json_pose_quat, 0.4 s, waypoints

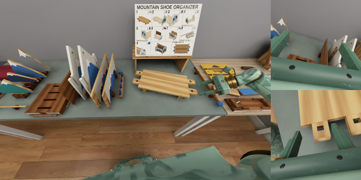R 434 -479 93, 32 70 -64, 90 -43 -1, 66. L 465 441 377, 99 -7 -11, -7 -100 5, 110. Base. Camera 164 -15 530, 61 -12 -78, -19 -98 0
{"right": {"position": [0.434, -0.479, 0.093], "rotation": [0.234, -0.765, -0.482, -0.357], "gripper": 0.066}, "left": {"position": [0.465, 0.441, 0.377], "rotation": [0.041, 0.744, -0.010, 0.667], "gripper": 0.110}, "base": [0.000, 0.000, 0.000]}

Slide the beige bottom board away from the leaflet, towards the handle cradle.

{"right": {"position": [0.439, -0.481, 0.086], "rotation": [0.233, -0.763, -0.486, -0.356]}, "left": {"position": [0.464, 0.441, 0.377], "rotation": [0.041, 0.743, -0.010, 0.667]}}
